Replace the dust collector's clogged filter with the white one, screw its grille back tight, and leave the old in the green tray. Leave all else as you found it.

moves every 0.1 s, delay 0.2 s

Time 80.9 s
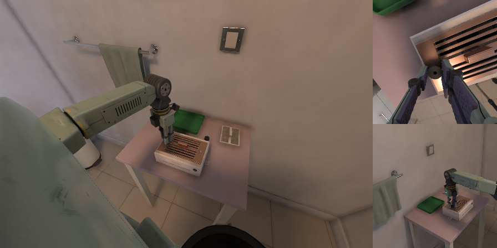C542 R475613353501600500580500440025e430549274

R500498499499447500500e500502502
R500498500500448500500e499504501
R500500500500459500500
R500500499500473500500
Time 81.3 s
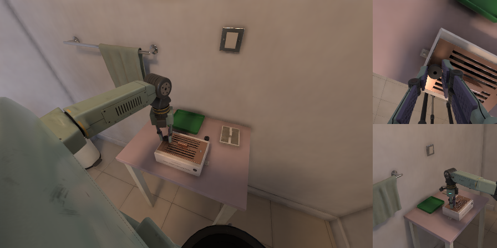C542 R475613353500600500597500526025e430550275

R500500500500486500500
R500500500
hold
hold
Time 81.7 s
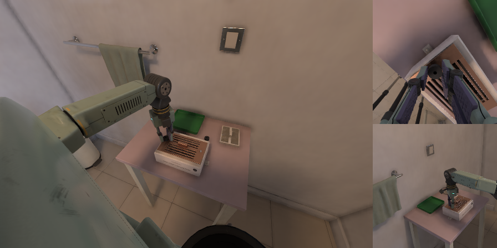C542 R475613353500600500587500550025e430548274

R499490501500499500500
R496482504500498500500e499505502
R485486515500496500500e498514509
R474498527500494500500e501513514
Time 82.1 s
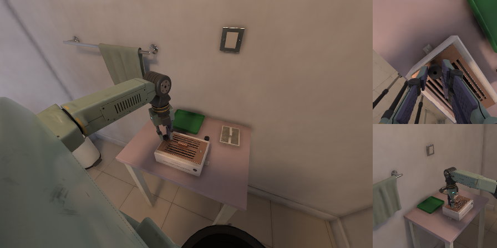C542 R475610353500600500586500551025e431548274

R471513531500492500500e502512515
R474525527500491501500
R480532521500492501500
R486534514501493500500
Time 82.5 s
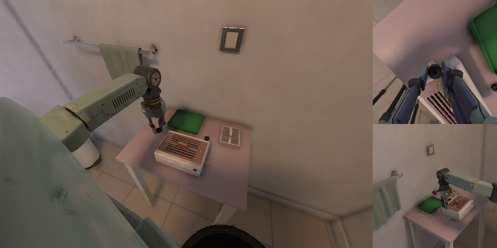C542 R463613365500600499580500561025e431555281

R492532509501495500500
R495528505501496501500
R498524502501497501500
R500519500501498500500
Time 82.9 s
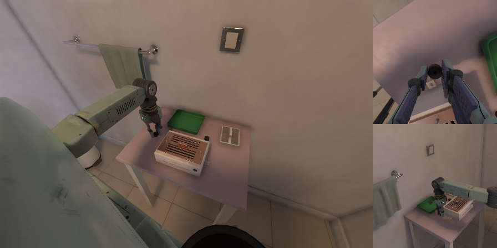C542 R459625370500600500575500567025e431560284

R500513500500499500500
R500509500500499500500
hold
R500501500
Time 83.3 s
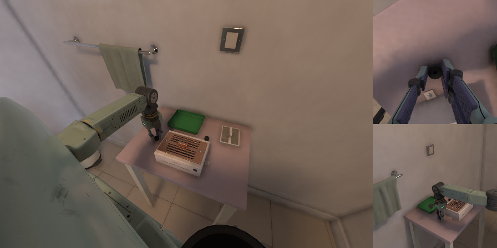C542 R458633370500600500572500569025e430564284

hold
hold
R499501500500500500514
hold
R500500500
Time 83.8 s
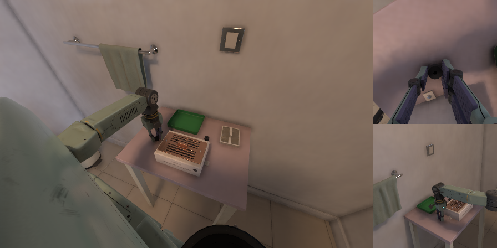C542 R459633370500600500572500569025e430564284

hold
hold
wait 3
R500486500500500500494
R501471499500498500500
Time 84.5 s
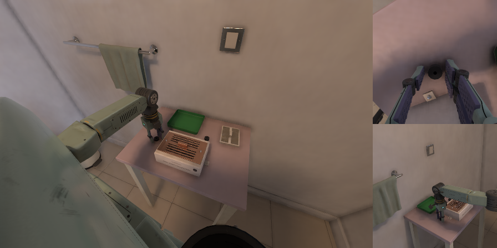C542 R458633370500600500572500569040e430564284

R506458496500495500500
R514453491500491500500
R525455483500488500500
R534463476499486500500
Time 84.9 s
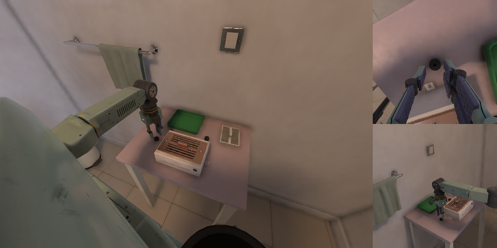C542 R459622369500600500570500572034e431559283

R540475473499485500500e503483492
R543484470499484500500e499498496
R543493471499486499500e499502499
R540499473499489499500e502495500
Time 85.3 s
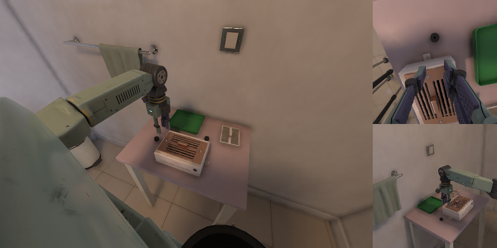C542 R473606360499600501554500584034e432548279

R535506476499491499500e503494501
R529512481500493499500e502499503
R516518490
R506522496
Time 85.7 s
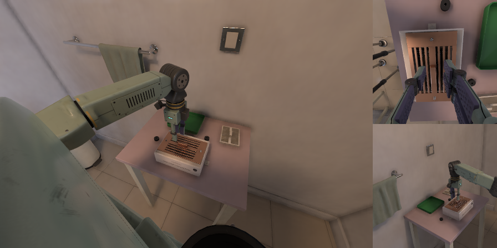C542 R491605348499600500538500593034e433546279

R500519500
R500514500
R500507500500500500500
hold
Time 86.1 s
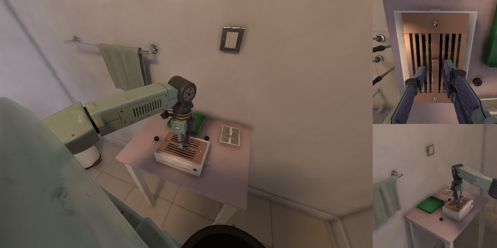C542 R495613346500600500535500594034e432549280

hold
hold
R500500500500500500474
hold
hold
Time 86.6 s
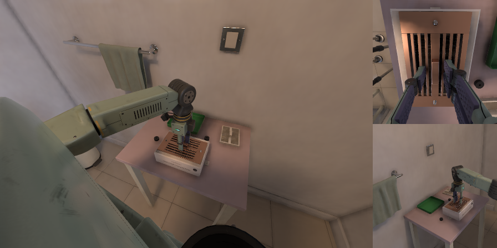C542 R495614346500600500535500594033e432549280

hold
hold
hold
hold
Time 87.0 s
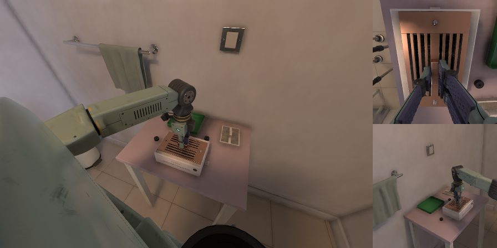C542 R495614346500600500535500594013e432549280

hold
R500493500
R500482500
R508471497500506500500
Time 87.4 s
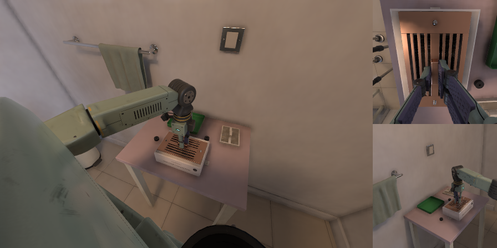C542 R495614346500600500535500594013e432549280

R523464491500516500500e508491509
R536467486500524501500e509505522
R544476483499530500500e512509530
R547487482499532500500e516505531
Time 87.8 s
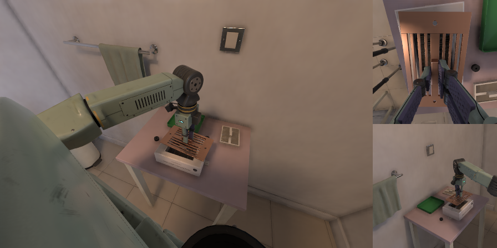C542 R504600342499600501554500584013e435547284

R548495482500534500500e519502531
R545504483500534500500
R541511484499533499500
R539519485499534499500e520508527
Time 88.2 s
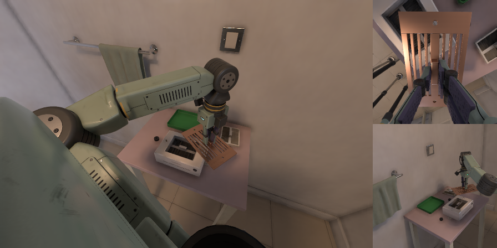C542 R521597336499600501585500553013e441548294

R536528487500534499500e520509525
R530536488500532500500e518517525
R522541491500529500500
R514541495500524499500
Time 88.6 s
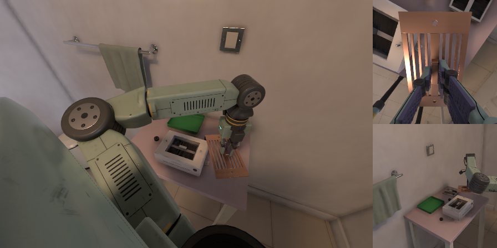C542 R538607330499600500600501504013e450551307

R508538497500520499500
R504531498500514499500
R501526499500508500500
R500519500500504500500
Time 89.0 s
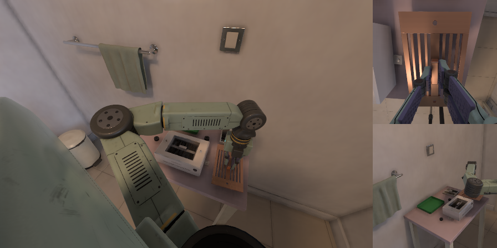C542 R544624327500600500595500470013e454561314

R500512500
R500507500
hold
hold
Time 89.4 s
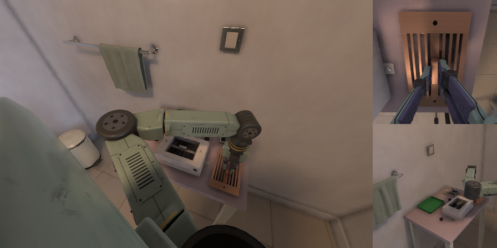C542 R544632327500600500594500465013e454566315

R500501500500500500521
hold
hold
hold
hold
